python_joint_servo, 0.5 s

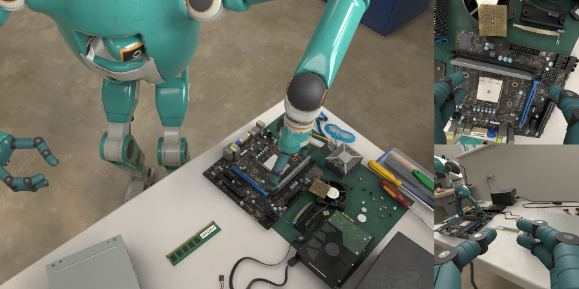R joints 59 61 -28 111 -56 32 -140, 527 -39 182, 23 97 -10, 96 -24 -11, 25, tips 0 -22 145, 12 21 146, -12 20 147. L joints 61 118 -48 117 -74 65 -7, 397 452 76, 2 -1 -100, 87 -50 2, 108, tips 0 63 146, 12 -62 147, -12 -61 147. Torso joints 353. Camera 930 336 835, -61 -5 -79, -9 100 0
right.servo_j([1.035, 1.057, -0.495, 1.941, -0.971, 0.556, -2.442])
right.gripper.move(0.025)
right.move_thumb(0.000, -0.022, 0.145)
right.move_index(0.012, 0.021, 0.146)
right.move_middle(-0.012, 0.020, 0.147)
left.servo_j([1.069, 2.056, -0.842, 2.042, -1.291, 1.136, -0.120])
left.gripper.move(0.108)
left.move_thumb(0.000, 0.063, 0.146)
left.move_index(0.012, -0.062, 0.147)
left.move_middle(-0.012, -0.061, 0.147)
torso.move(0.353)

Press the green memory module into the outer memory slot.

right.servo_j([1.143, 1.132, -0.635, 1.975, -0.981, 0.451, -2.099])
right.gripper.move(0.026)
right.move_middle(-0.012, 0.021, 0.147)
left.servo_j([1.132, 1.881, -0.712, 2.010, -1.376, 1.342, 0.278])
left.gripper.move(0.075)
left.move_thumb(0.000, 0.050, 0.145)
left.move_index(0.012, -0.040, 0.142)
left.move_middle(-0.012, -0.039, 0.141)
